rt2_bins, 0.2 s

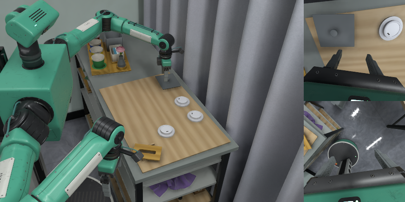R 356 -372 259, -1 0 -100, -23 -97 0, 110. L 588 429 113, -1 0 -100, 9 -100 0, 67. Base. Camera 450 -998 1080, 4 78 -63, 100 -4 1

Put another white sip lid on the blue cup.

0 128 128 128 128 128 128 0 152 99 119 128 128 128 99 128 128 128
